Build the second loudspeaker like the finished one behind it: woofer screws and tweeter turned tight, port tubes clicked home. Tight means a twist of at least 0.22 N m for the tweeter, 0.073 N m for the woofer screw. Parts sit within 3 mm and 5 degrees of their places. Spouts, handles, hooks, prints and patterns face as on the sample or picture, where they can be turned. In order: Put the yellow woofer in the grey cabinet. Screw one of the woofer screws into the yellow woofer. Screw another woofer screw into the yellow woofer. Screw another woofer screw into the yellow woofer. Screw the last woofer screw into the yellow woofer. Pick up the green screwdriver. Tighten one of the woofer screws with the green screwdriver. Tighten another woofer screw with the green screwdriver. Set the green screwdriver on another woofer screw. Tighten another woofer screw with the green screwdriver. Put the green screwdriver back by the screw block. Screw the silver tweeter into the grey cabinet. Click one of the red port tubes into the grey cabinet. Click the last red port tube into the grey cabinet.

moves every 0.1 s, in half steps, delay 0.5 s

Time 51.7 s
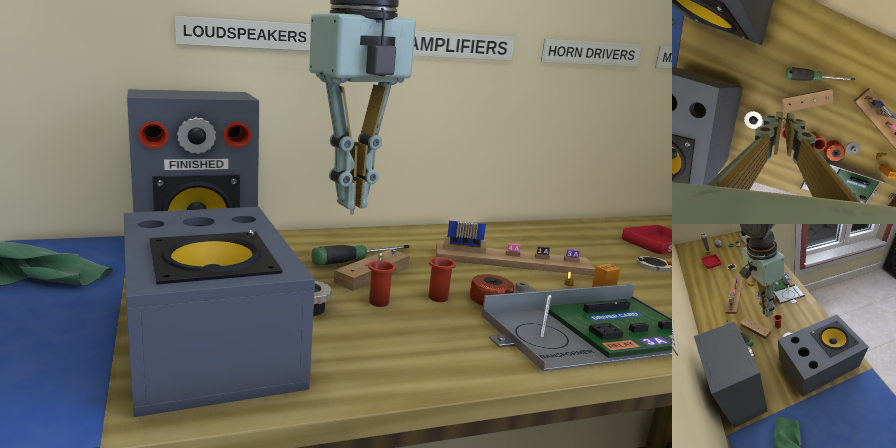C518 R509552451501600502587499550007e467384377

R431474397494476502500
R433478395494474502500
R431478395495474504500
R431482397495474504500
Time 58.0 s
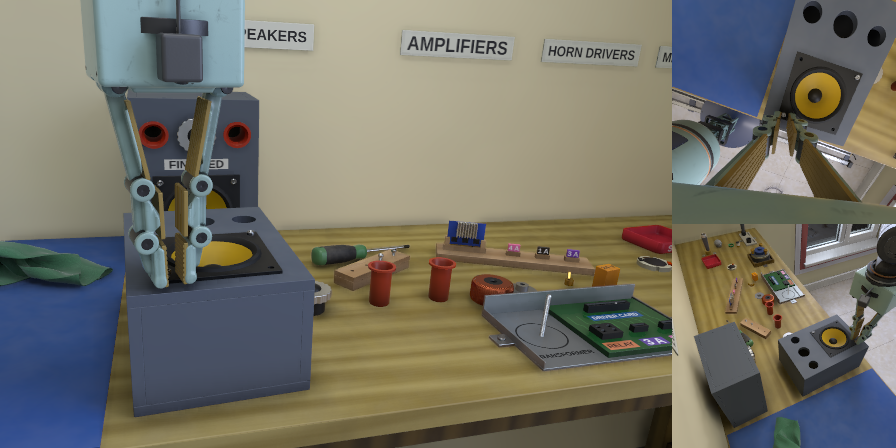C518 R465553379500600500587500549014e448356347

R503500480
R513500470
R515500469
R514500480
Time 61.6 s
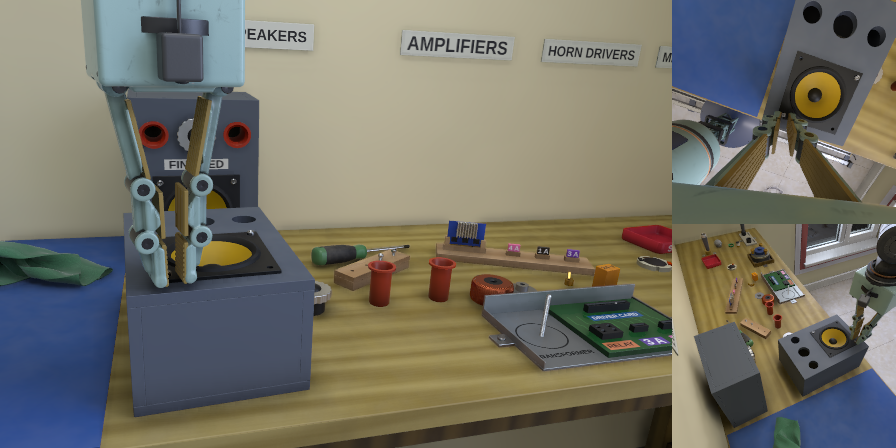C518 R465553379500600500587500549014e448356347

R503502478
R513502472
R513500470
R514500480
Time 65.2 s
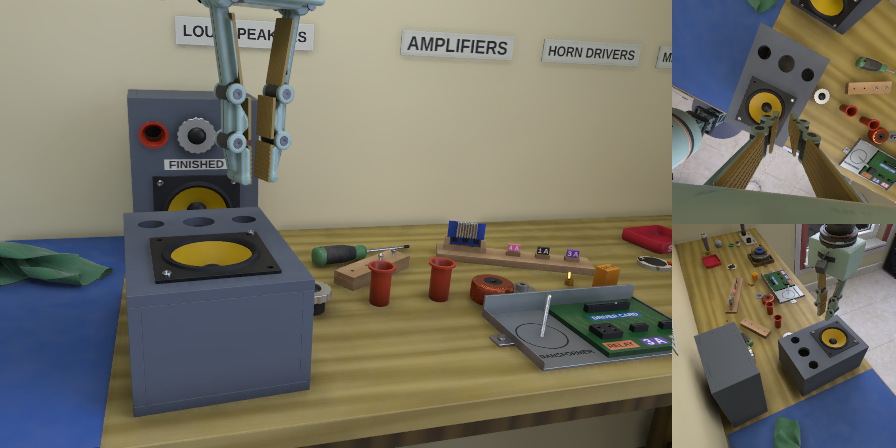C518 R483534409499600498579502562021e447355345

R573536608505488496500
R572540606505488496500
R571544604505488496500
R567552599505488496500
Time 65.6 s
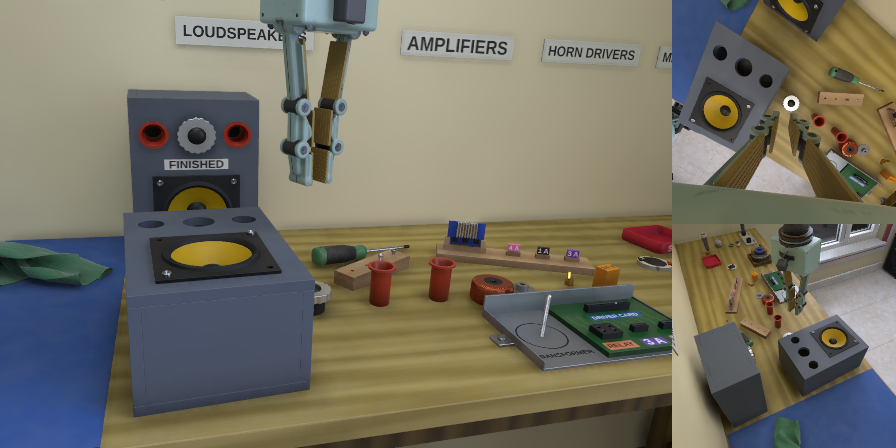C518 R498540432499600498573502569021e457368361

R559558589505488496500
R544564565505490496500
R529566539508492497500
R513570519508494497500
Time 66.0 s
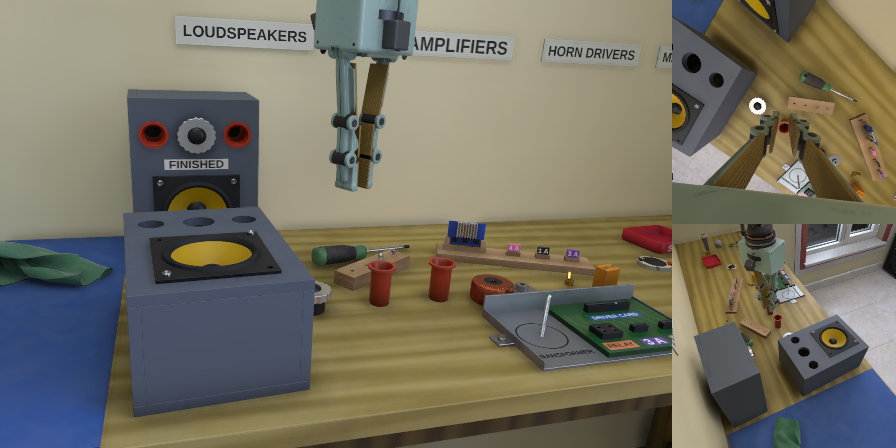C518 R513547454498600498567503574021e467384376

R505572507505494496500
R501560502
R499536498
R501514497504500499500
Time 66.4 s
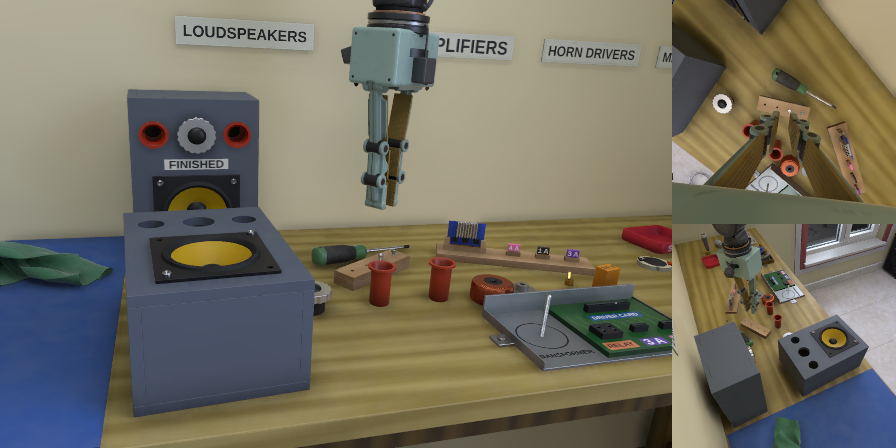C518 R524559470498600497561503580021e476403389

hold
R500500500
hold
hold
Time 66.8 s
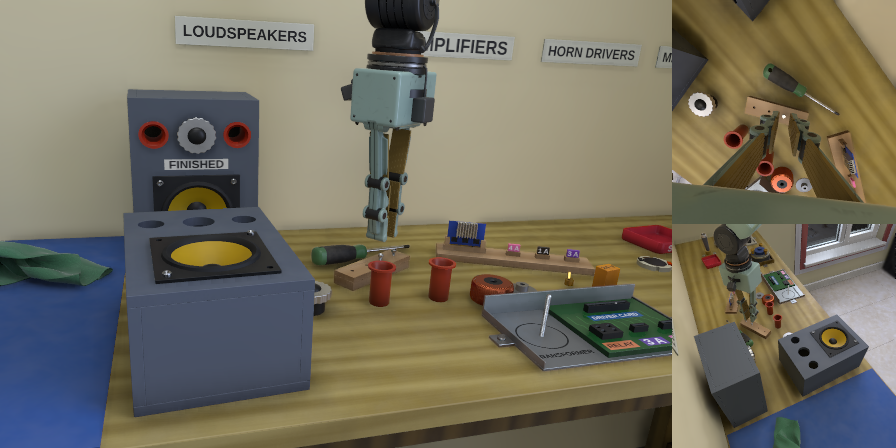C518 R525572472499600499558501582021e479412394

hold
hold
hold
R500510500
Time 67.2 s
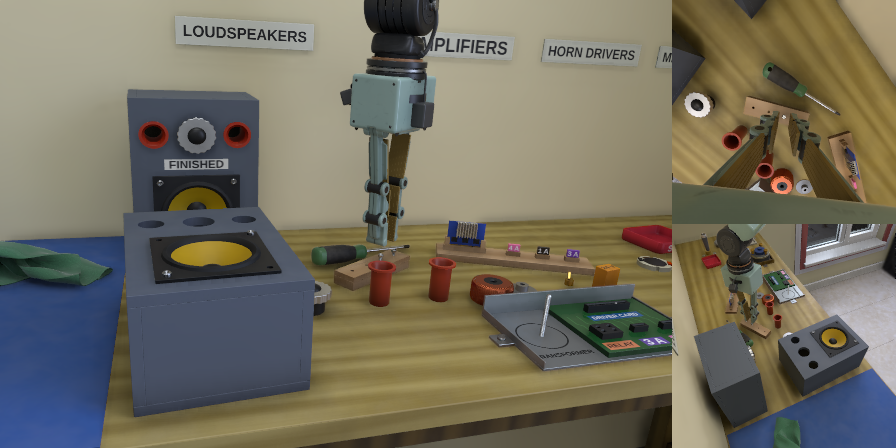C518 R525573472500600500558500582021e479412394

R500520500
R502528499
R502526499
R500520500
R500516500
R500508500
hold
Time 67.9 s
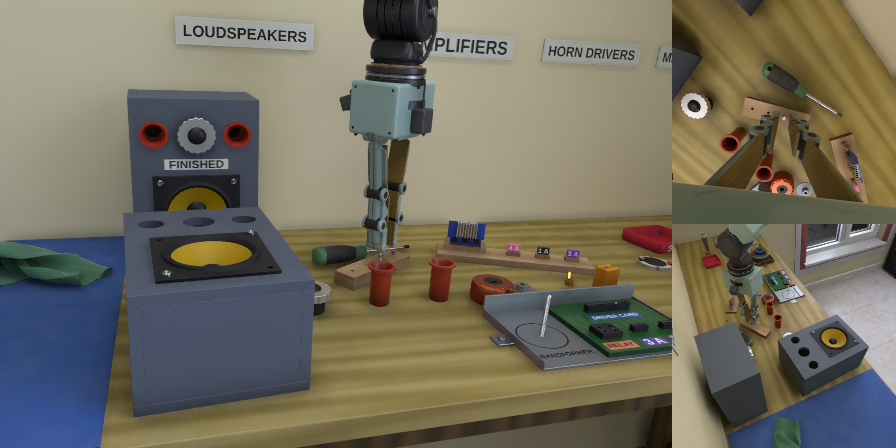C518 R525576472500600500558500582021e479413395

hold
R500500500500500500486
hold
hold
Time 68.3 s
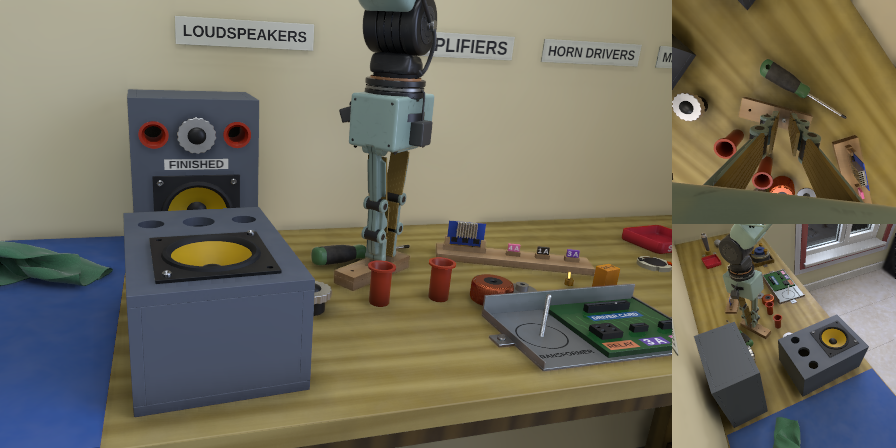C518 R525580472500600500558500582021e480416396

hold
hold
hold
hold
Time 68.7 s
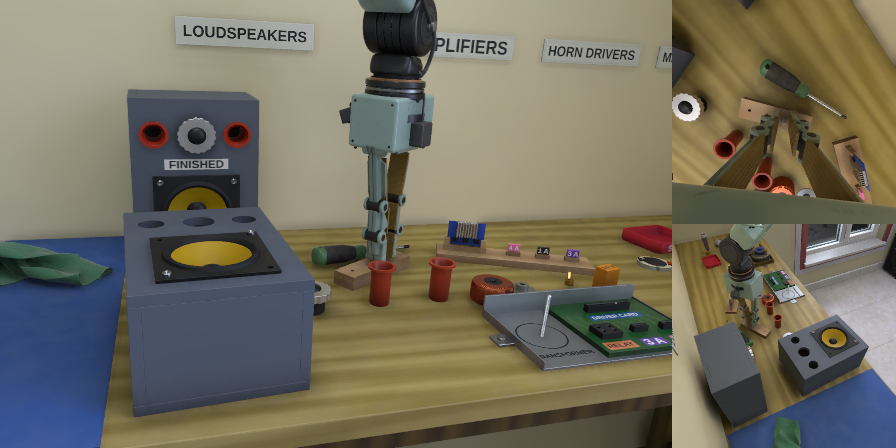C518 R525580472500600500558500582014e480416396

hold
R500490500
R500480500
R500464500500498500500
R500456500500496500500
R498446494500494500500
R492444484500494500500
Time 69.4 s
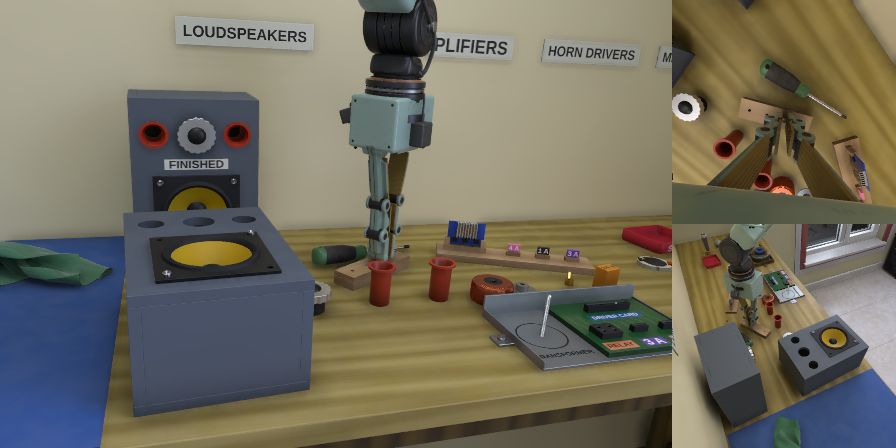C518 R525580472500600500558500582007e480416396

R481442458498492501500
R469440432498488501500
R459444410498486501500
R455448399498486501500
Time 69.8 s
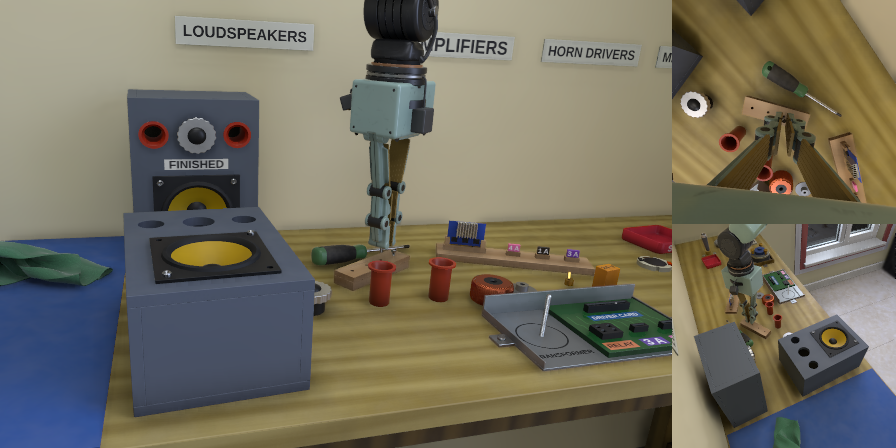C518 R525573472500600500557500582007e479412394

R452450394496486501500
R450452390497486503500
R448456391495486504500
R450458390494488502500
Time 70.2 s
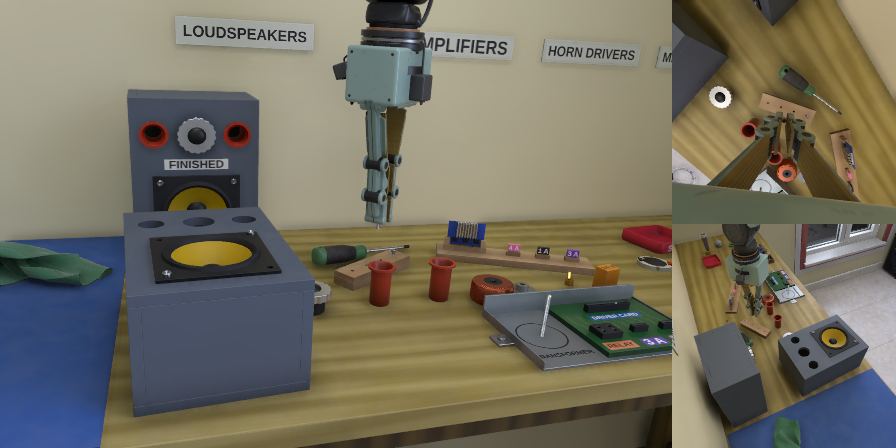C518 R521561463501600501551499586007e475399386

R451462392494488502500
R450462388495486504500
R450464388493486505500
R450468390494486502500
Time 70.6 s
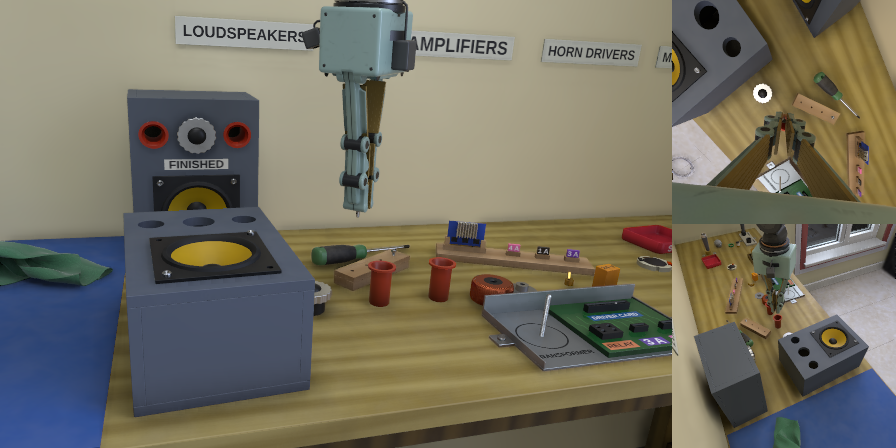C518 R511550441501600502542497591007e468379371

R453476398494486502500
R459486409494486502500
R469502432494488502500
R479518454495492504500
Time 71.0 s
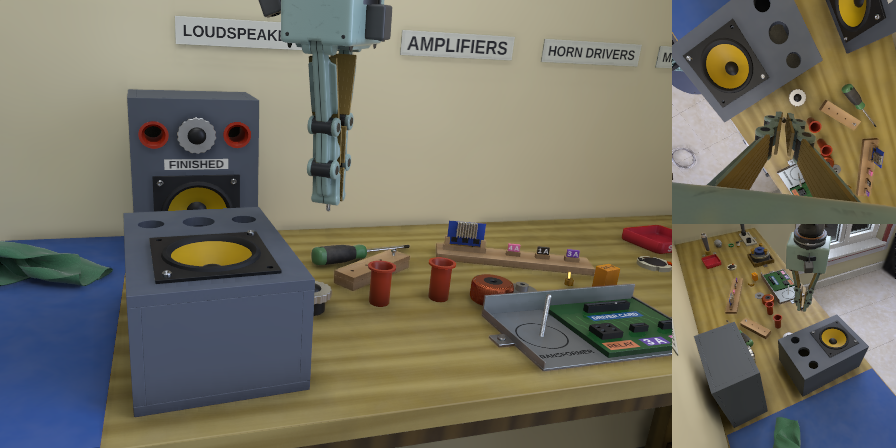C518 R501542418501600503533497594007e460364355

R490538478495494504500
R497552492494494502500
R501546502
R500532500498498501500
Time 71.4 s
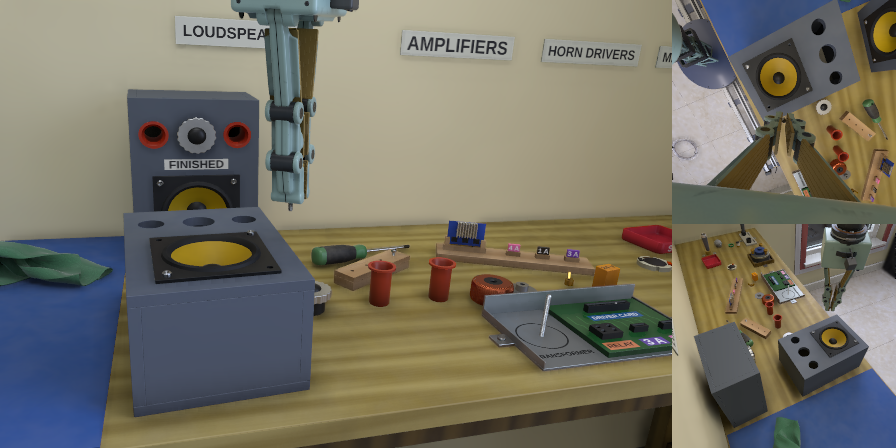C518 R491536396501600503523497597007e453354340

hold
R500504500
hold
hold
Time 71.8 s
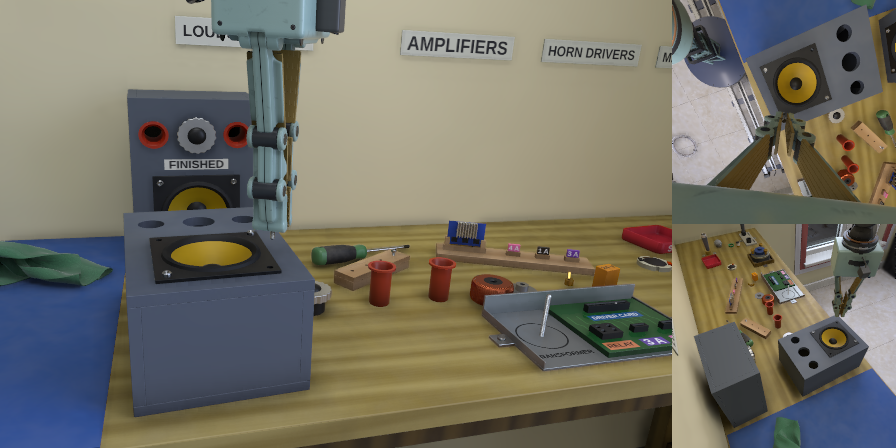C518 R488543390500600501517499598007e455356342

hold
hold
hold
R498506501
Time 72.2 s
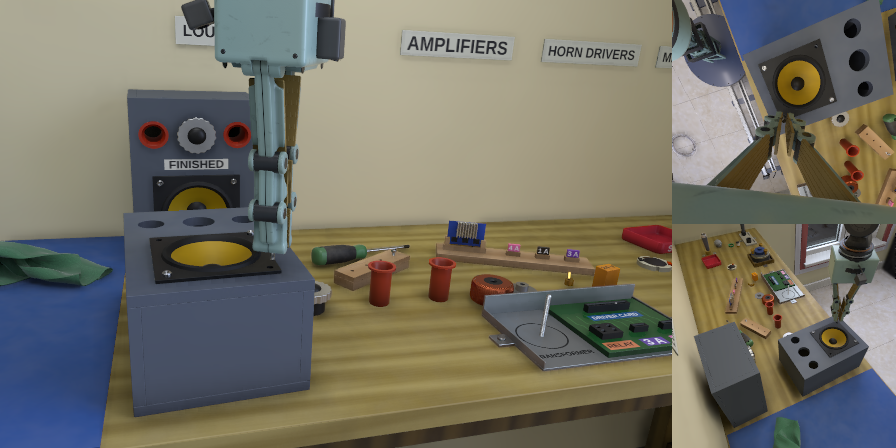C518 R488547390500600500517500599007e457358345

R498510501
R498512501
R499510498
R500510500
R500510500
R500506500
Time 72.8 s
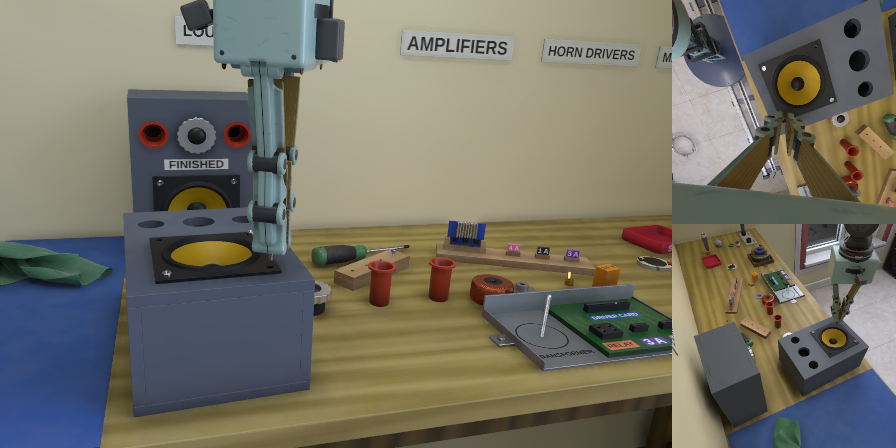C518 R488548390500600500517500599007e457358346

hold
hold
R500504500
R500508500
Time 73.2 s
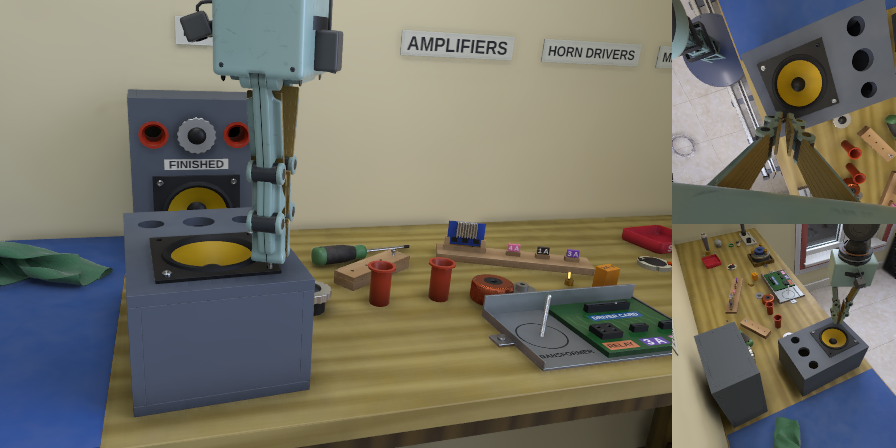C518 R488550390500600500517500599007e458360347

R500508500
R500506500500504500500
R500504500500520500500
R500502500500538500500
R500502500500560500500
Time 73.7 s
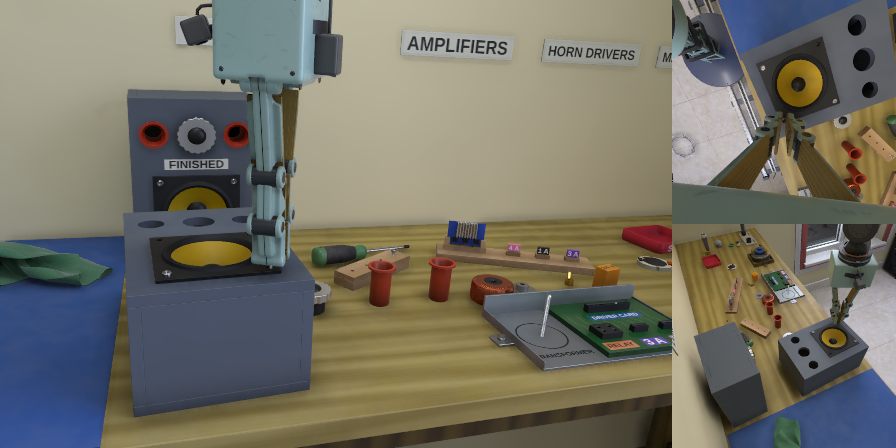C518 R488551390500600500517500599007e459360348

R500502500500574500500
R498502501500570500500
R498502501500558500500
R500502500500538500500
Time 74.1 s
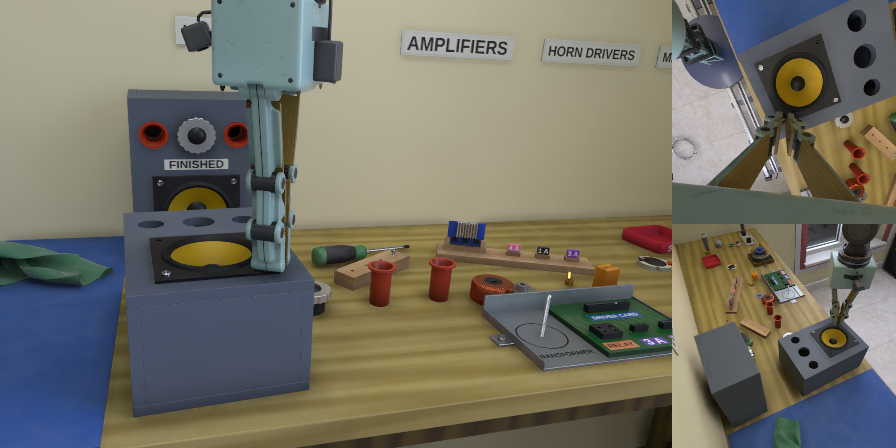C518 R488552390500600500522500597007e460361349

hold
hold
R498502501500500500506
hold
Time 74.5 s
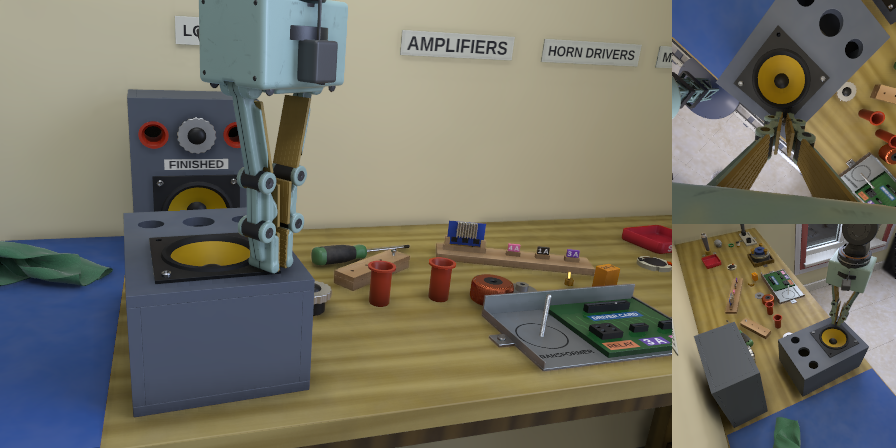C518 R488552390500600500564500577007e459361349

hold
hold
hold
R493500505
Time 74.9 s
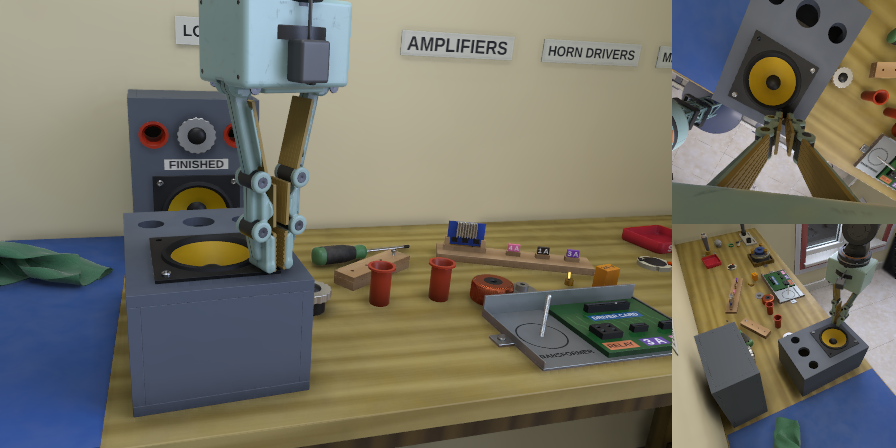C518 R488552390500600500576500565007e460361349

R483500510
R489500504
R505500490
R515500478
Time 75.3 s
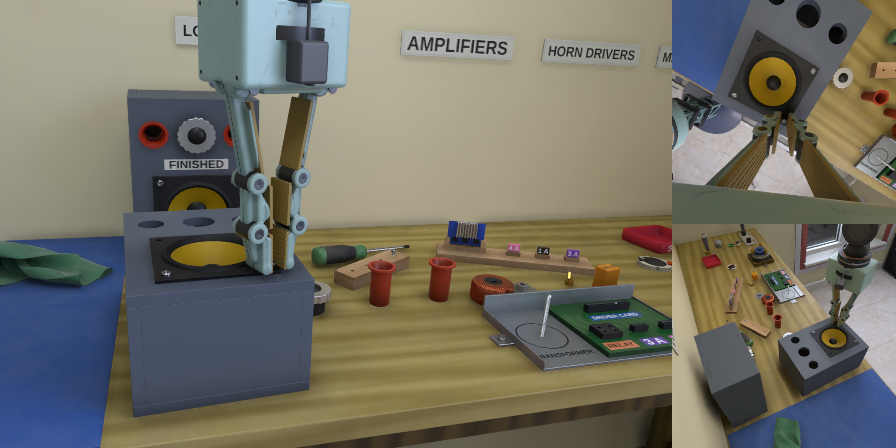C518 R487553390500600500576500565014e459361349

R520500474
R519500483
R516500496
R505500513
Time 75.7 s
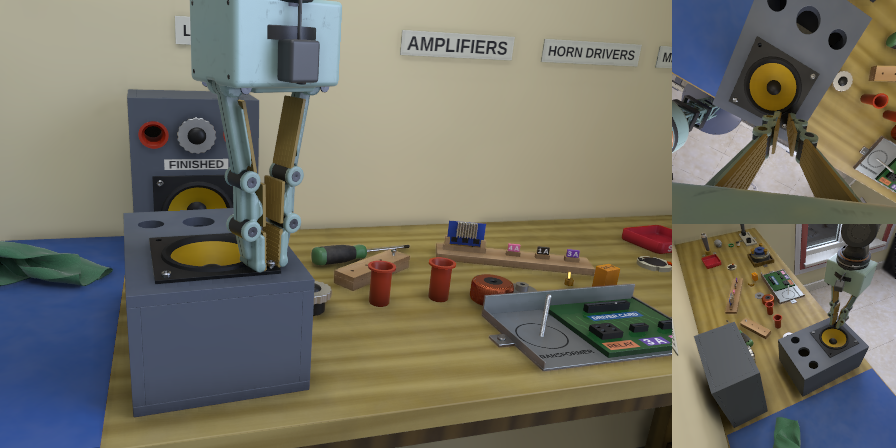C518 R486553391500600500576500565014e458361350

R492500520
R483500525
R482500528
R481500517
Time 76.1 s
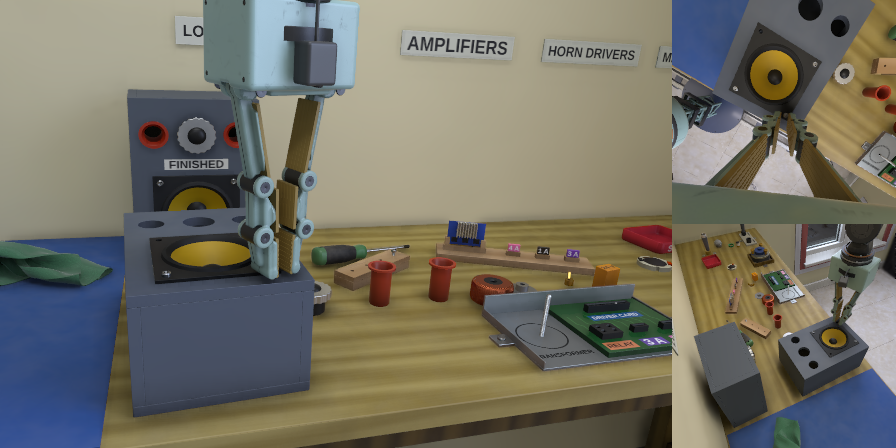C518 R490553388500600500576500565014e461361348

R484500504
R495500487
R510500480
R517500475
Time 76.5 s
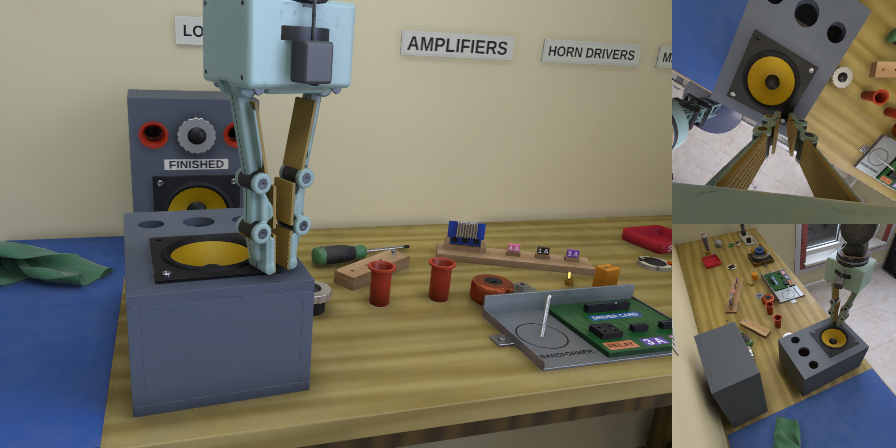C518 R488553391500600499576501565014e460361350

R518500474
R517500483
R516500496
R505500513
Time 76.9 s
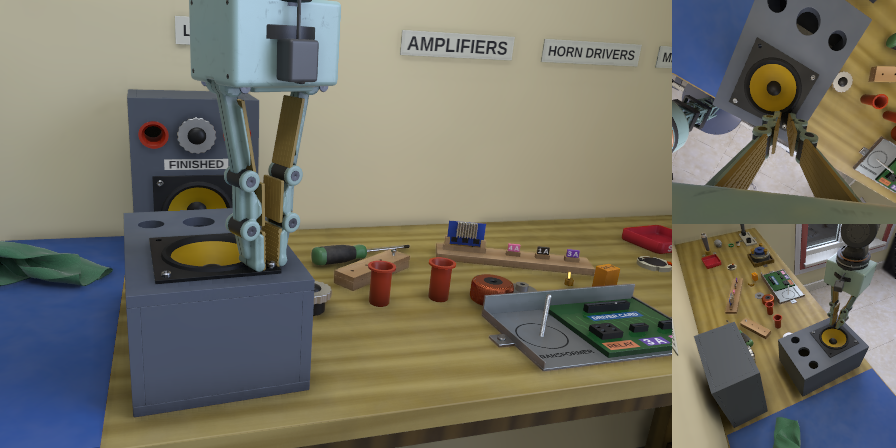C518 R486553391500600500576500565014e458361350

R493502522
R483502525
R480502528
R483502517
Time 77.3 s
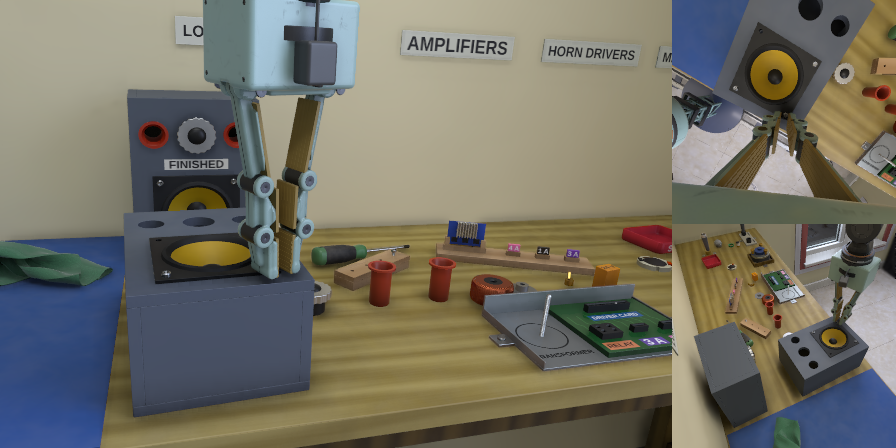C518 R490552387500600501576500565014e461361347

R486502503
R495500487
R506500481
R517500475
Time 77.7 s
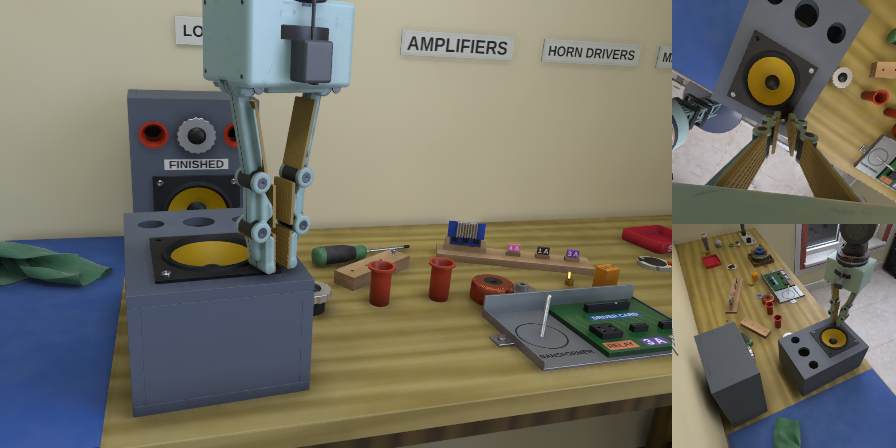C518 R488552391500600499576501565014e460361350

R518500474
R517502483
R516502498
R507500513
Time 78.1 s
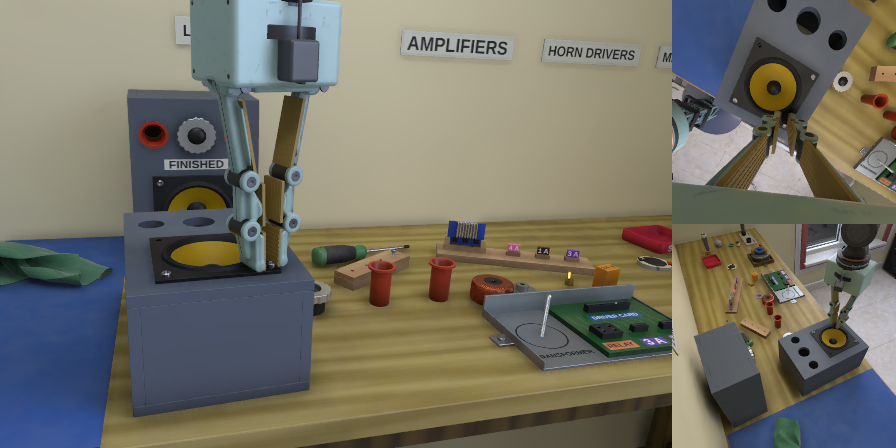C518 R486553391500600500576500565014e458361350

R492500520
R482500526
R480502528
R483500517
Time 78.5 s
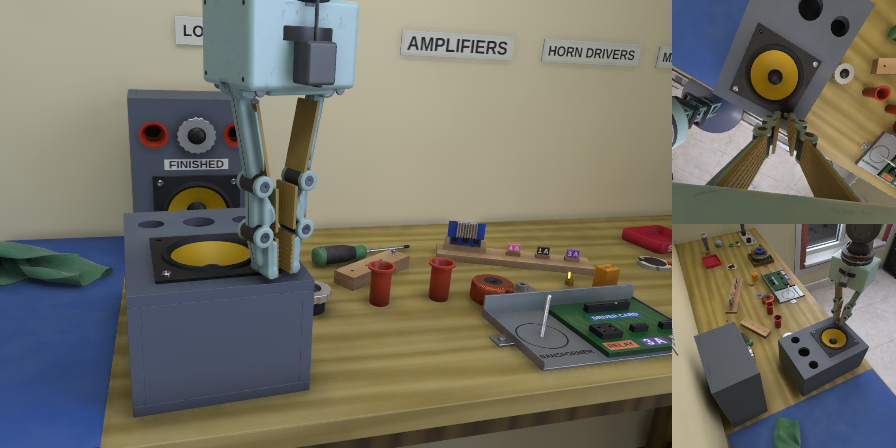C518 R490553387500600500576500565014e461361347

R486500503
R493500487
R508500480
R517500475
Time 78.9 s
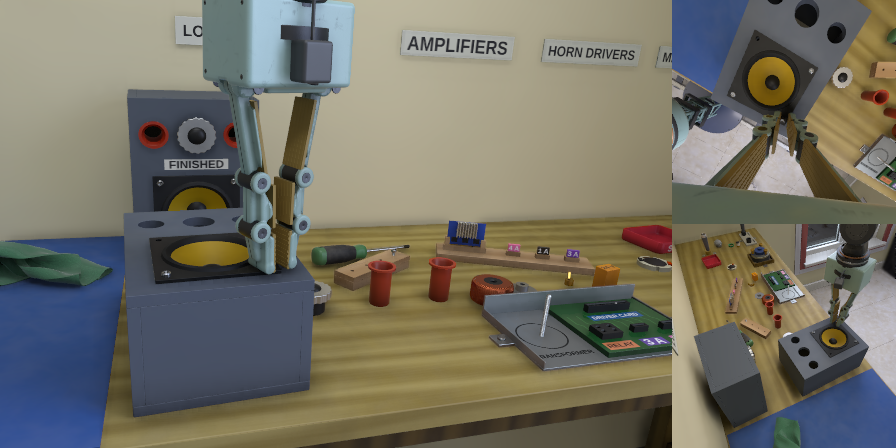C518 R488553391500600499576501565014e460361350

R518500474
R517500483
R516500498
R505502513
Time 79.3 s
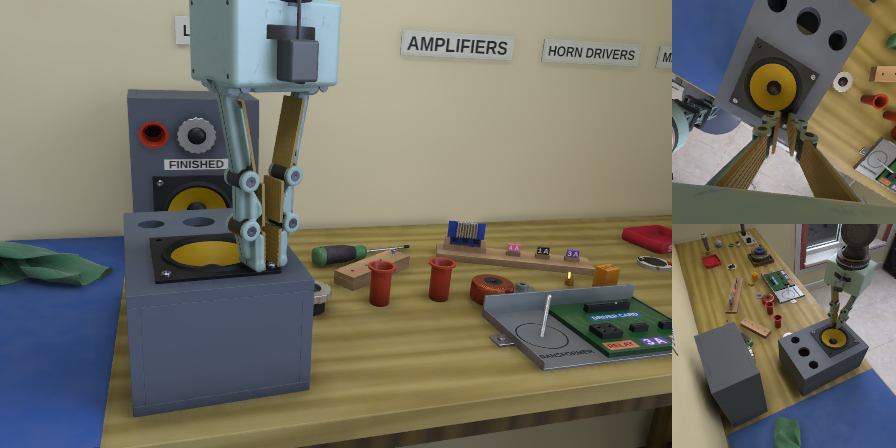C518 R486553391500600500576500565014e458361350

R492502520
R483500525
R480500528
R481500517
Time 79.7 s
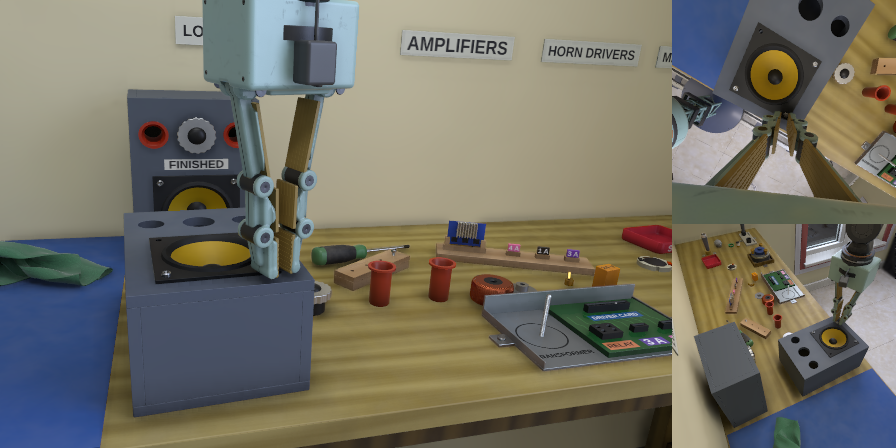C518 R490552387500600500576500565014e461361347

R485500501
R495500487
R508500480
R517500475
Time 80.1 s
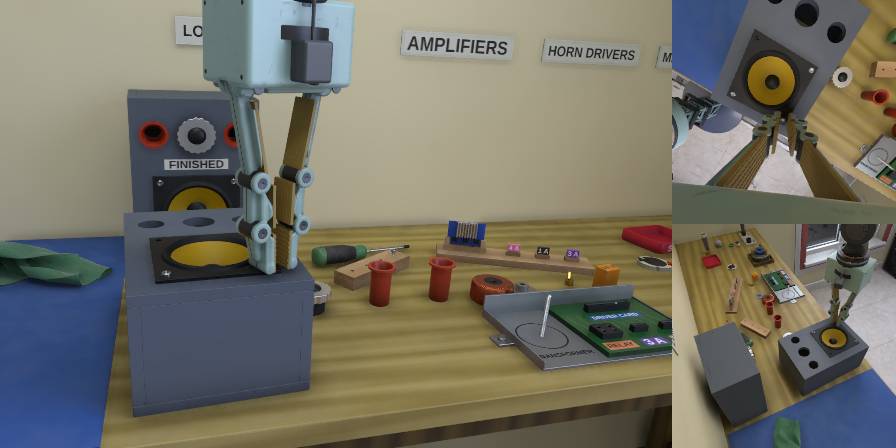C518 R488553391500600499576501565014e460361350

R518500474
R518500485
R515500499
R505502513
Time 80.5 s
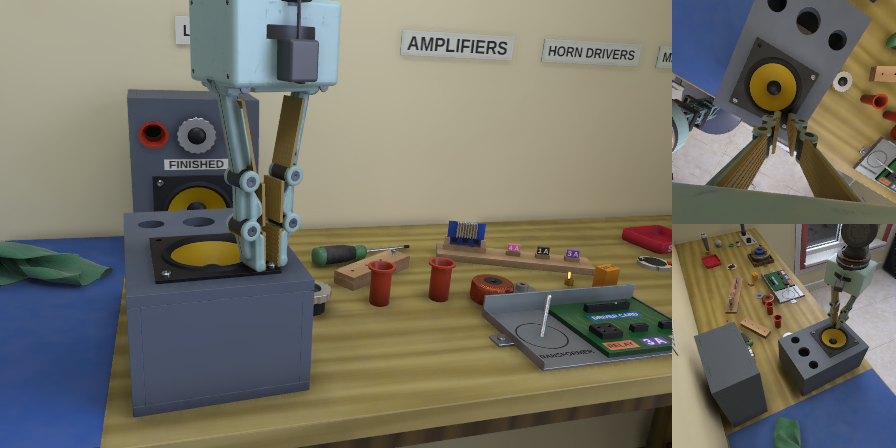C518 R486553391500600500576500565014e458361350

R492502520
R483500525
R482500528
R486494515
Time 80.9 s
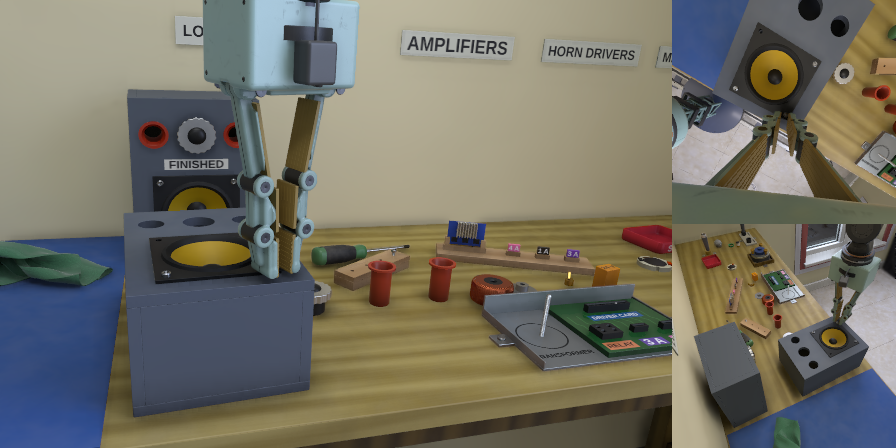C518 R490552388500600501576500565014e461361347

R496488501
R508488493
R516496492
R514504497
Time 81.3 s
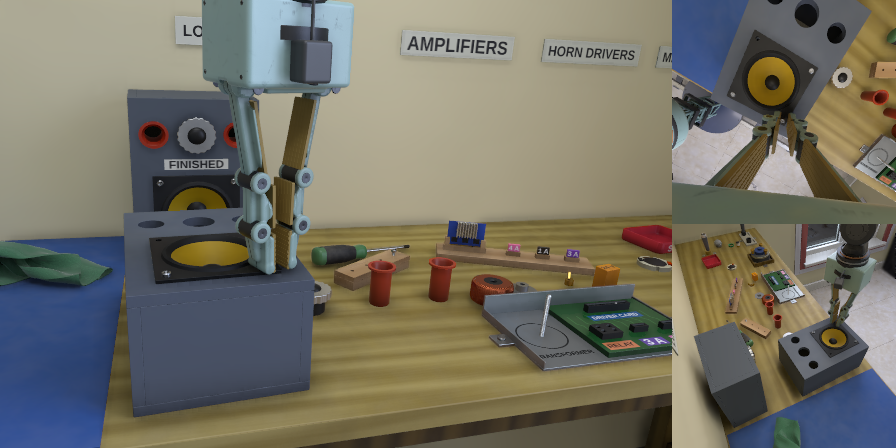C518 R488553391500600499576501565014e460361350

R506508500
hold
R500506500
hold
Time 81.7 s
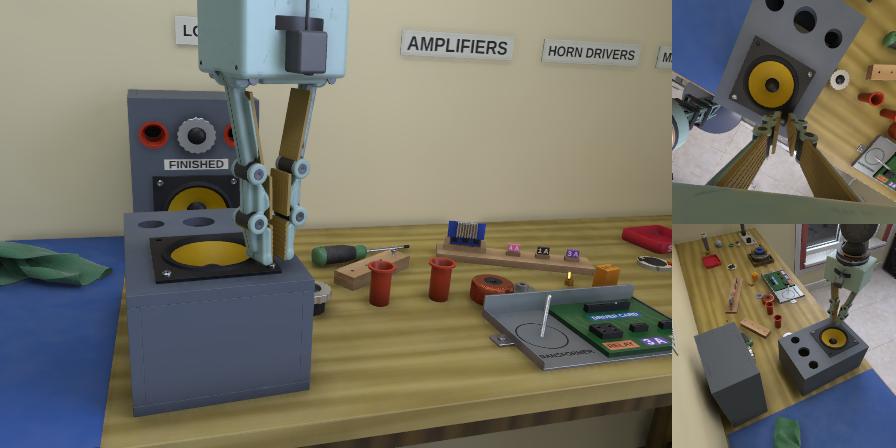C518 R488551391500600500576500565014e458360349

hold
R500494500
R500480500
R500462500500498500500
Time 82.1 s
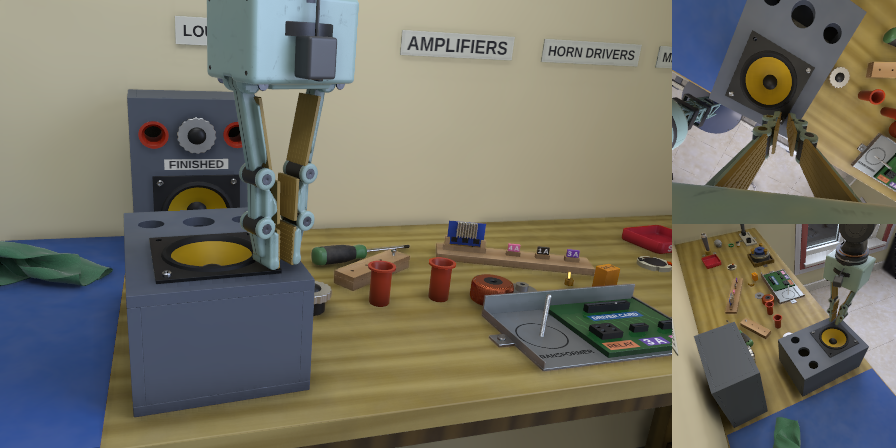C518 R489552391500600500576500565014e460361349

R501450502500494500500
R506450511500494500500
R510460522500494500506
R525478551500490500500
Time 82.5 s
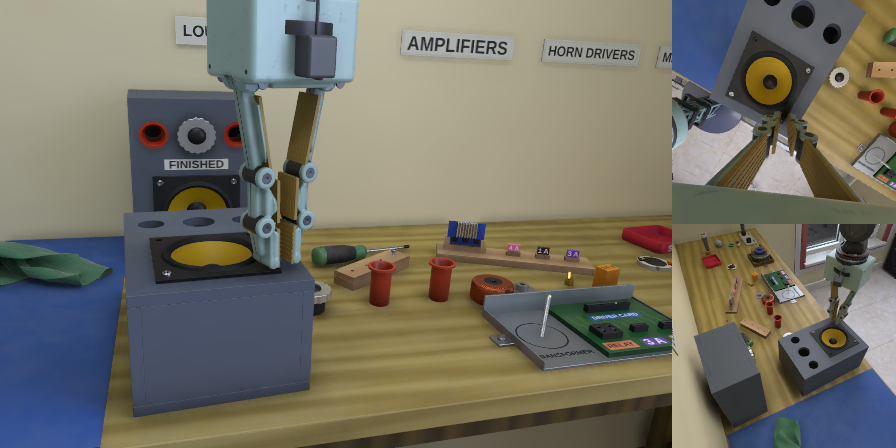C518 R489551391500600500576500565014e460361349

R539494579498488501500
R549510601498486501500
R553518613500486500500
R554522615502486499500
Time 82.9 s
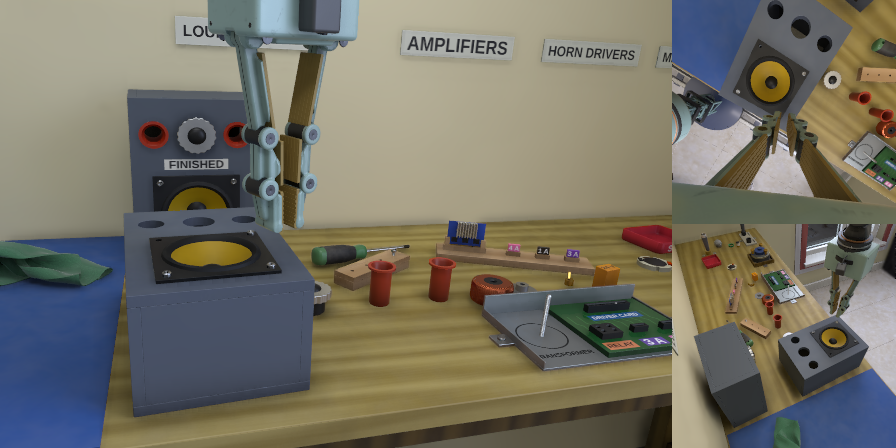C518 R490541393500600500574500567014e455356342

R556526614504486499500
R556528614506488498500
R556530614506488498500
R554534615505486496500
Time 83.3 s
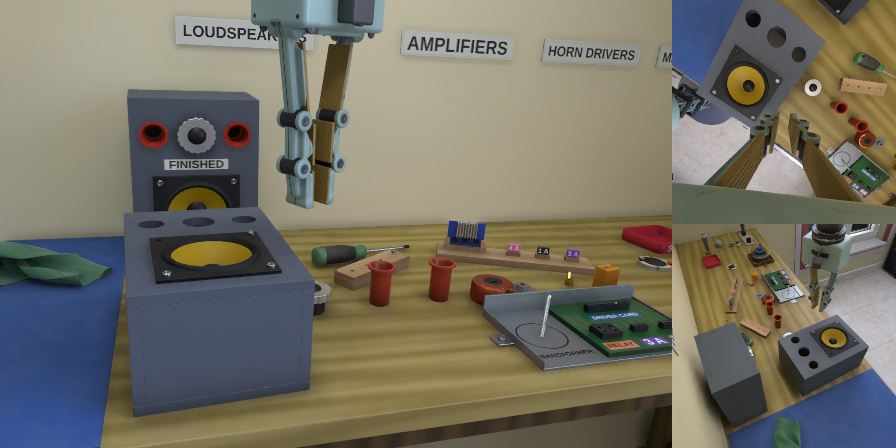C518 R498540410499600499567501574020e458360349

R553536613505486496500
R553536613506488498500
R554538610506488498500
R551542607506486498500
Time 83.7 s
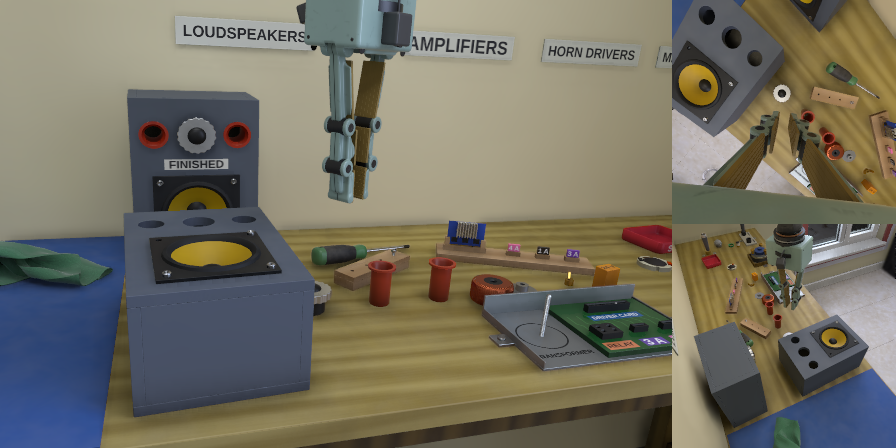C518 R510545434499600498560502580020e466374365

R546546598507486495500
R536550576507490495500
R525550551505492496500
R514554527506492498500
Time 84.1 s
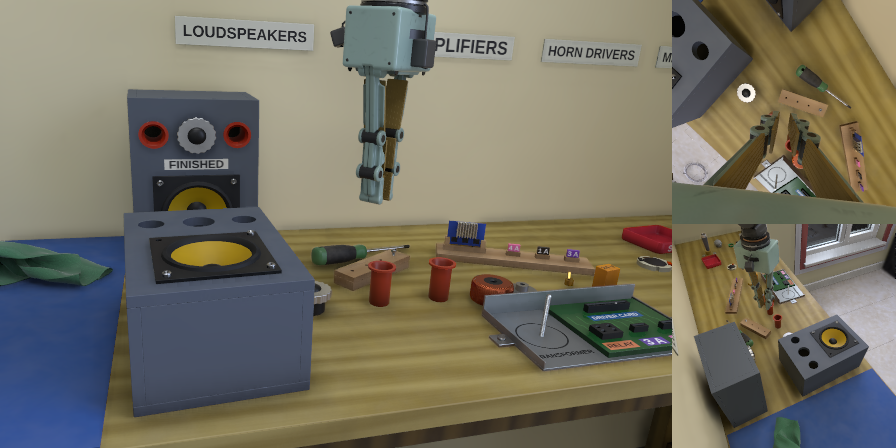C518 R521552458498600497552503585020e473391380

R506558511506492498500
R500548500
R499532498
R499514498
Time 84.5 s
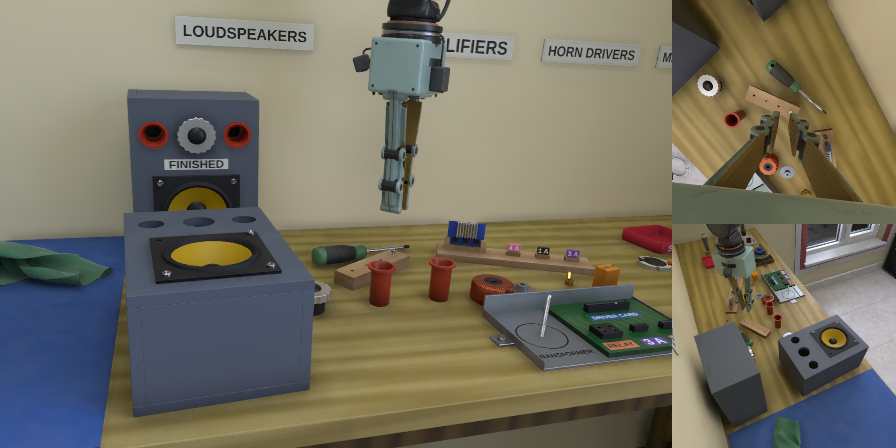C518 R530561476499600497544503590020e479410393

hold
R500500500
hold
hold
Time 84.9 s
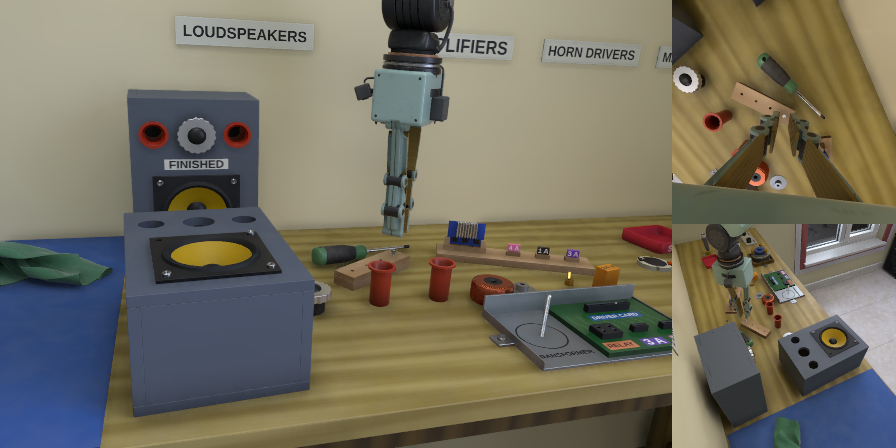C518 R531572478499600499540501592020e482419397

hold
hold
hold
R500510500
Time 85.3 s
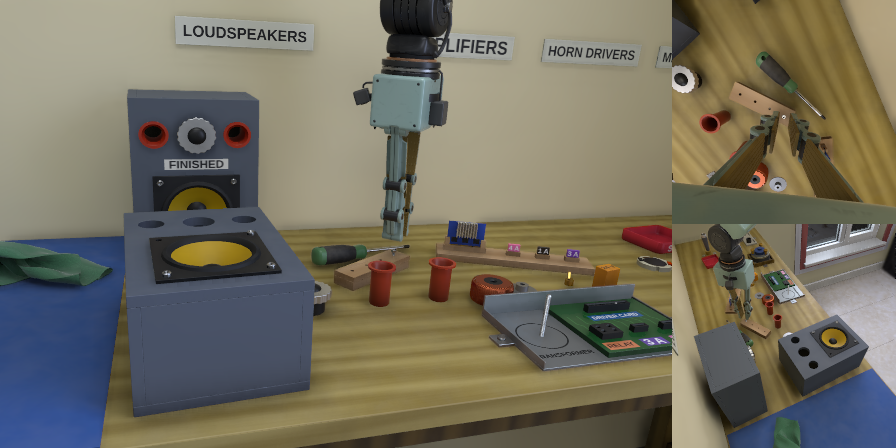C518 R531573478500600500540500591020e482419397

R500520500
R500528500
R498526501
R500522500
R500516500
R500508500
hold
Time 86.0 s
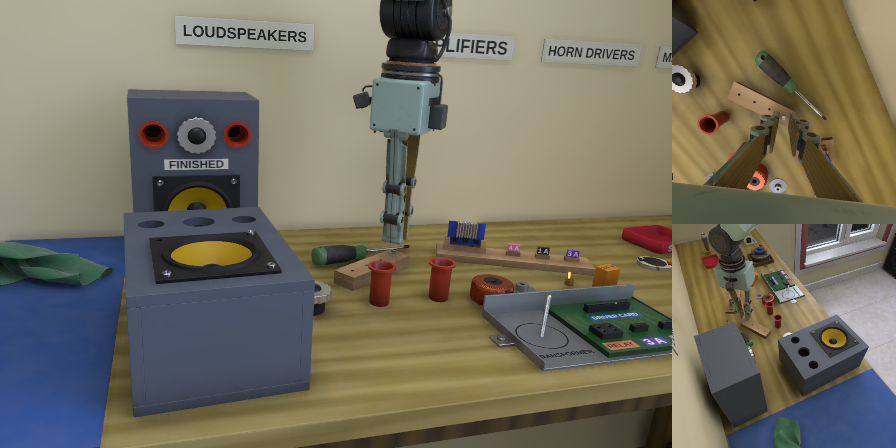C518 R531575478500600500540500591020e482420397

hold
R500498500500500500487
hold
hold
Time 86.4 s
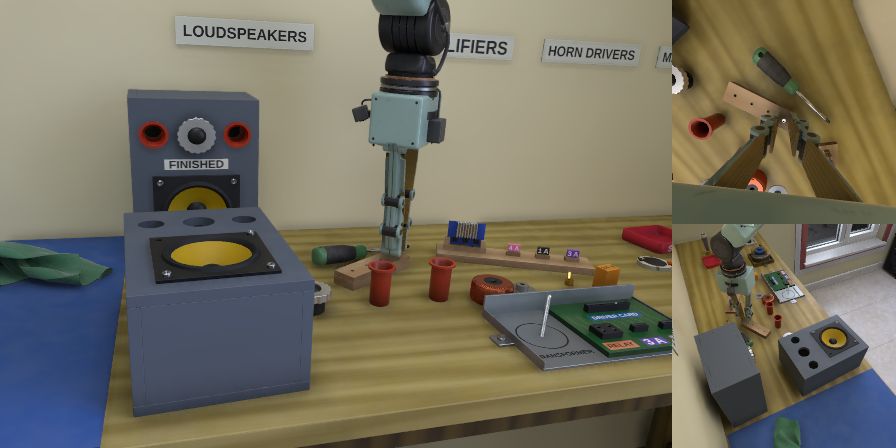C518 R531580478500600500540501591020e483423399

hold
hold
hold
hold
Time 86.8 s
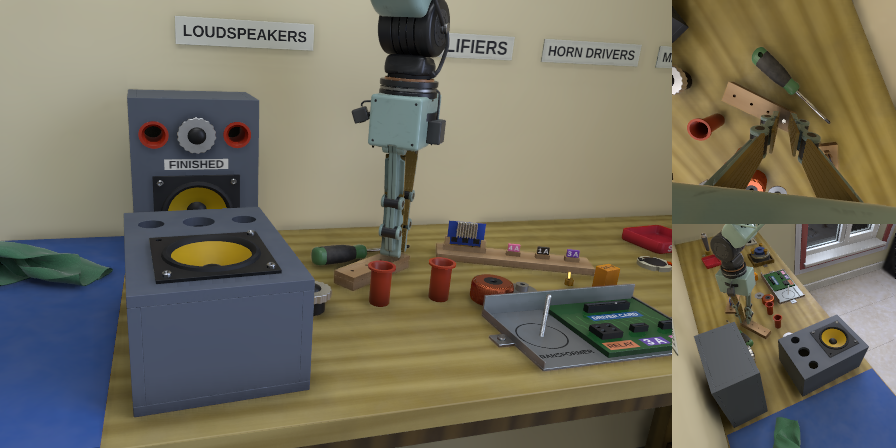C518 R531580478500600500540500591020e483423399

hold
R500490500
R500478500
R500464500500498500500
R500454500500496500500
R499438498500494500500
